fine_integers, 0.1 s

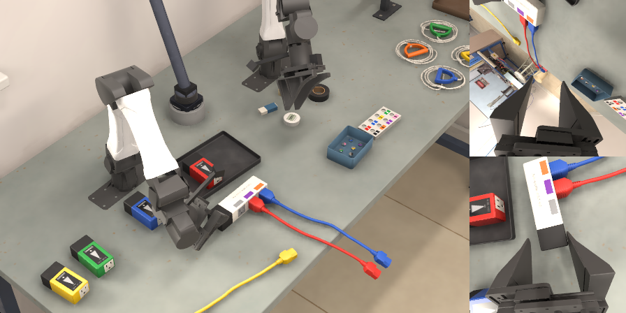R 331 -255 43, 6 59 -80, 100 -8 2, 66. L 325 45 173, 53 -43 -73, -5 85 -53, 51. Camera 1185 -1160 1387, -48 55 -68, 76 65 -2
33066,-25452,4291,-19408,-17947,-6593,6571,32534,4470,17302,-2695,25039,-6983,5119

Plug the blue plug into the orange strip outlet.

32910,-26484,7347,-19491,-18209,-6814,6569,32527,4470,17285,-2707,25047,-6968,5119
